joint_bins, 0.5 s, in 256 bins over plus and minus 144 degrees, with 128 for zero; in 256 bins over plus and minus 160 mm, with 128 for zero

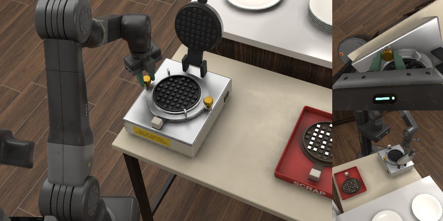R joints 8 41 86 0 53 132, 549 -131 883, 0 0 -100, 65 -76 0, 30. Torso joints 423. Base. Camera -493 -367 2047, 61 11 -78, 6 -99 -9

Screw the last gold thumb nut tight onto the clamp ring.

128 128 128 128 128 155 44 128 128 128 128
